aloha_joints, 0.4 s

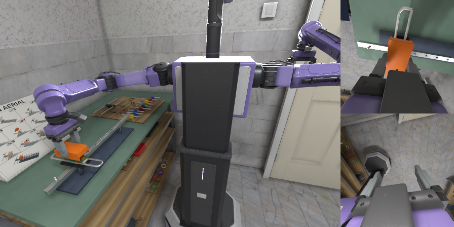R joints 78 105 129 122 -15 -144 79, 322 -442 1067, 0 0 -100, 0 -100 0, 94. L joints 109 106 -117 85 138 -121 -57, -368 492 929, 0 0 -100, 100 2 0, 53. Torso joints 701. Base. Camera -732 -41 1315, 85 28 -45, 28 -96 -5
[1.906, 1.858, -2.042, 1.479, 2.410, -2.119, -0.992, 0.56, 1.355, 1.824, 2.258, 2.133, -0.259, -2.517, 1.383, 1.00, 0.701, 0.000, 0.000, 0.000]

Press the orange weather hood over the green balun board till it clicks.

[1.922, 1.851, -2.047, 1.487, 2.389, -2.091, -1.000, 0.46, 1.355, 1.824, 2.257, 2.133, -0.259, -2.517, 1.383, 1.00, 0.701, 0.000, 0.000, 0.000]
